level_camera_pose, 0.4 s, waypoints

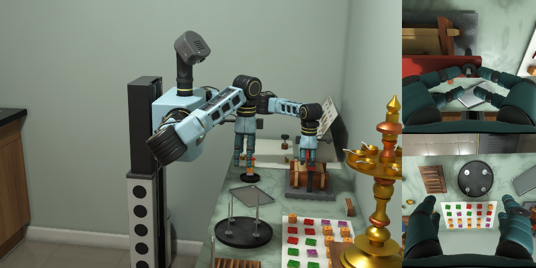R 138 481 1359, 0 100 0, 19 0 98, 112, tips 19 -66 131, 19 66 131, -19 66 131, -19 -66 131. L 415 642 1689, -1 100 0, -17 0 -98, 22, tips 19 19 109, 19 -20 109, -19 -15 107, -19 15 107. Base. Camera 776, 0 29 96, 100 0 0
R534620590500600500519500598112t500500500i500500500m500500500r500500500 L604661672499600500483500402022t500500500i500500500m500500500r500500500 B500500500

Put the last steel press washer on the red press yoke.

L603653675499600500483500401023m500497502r500503502
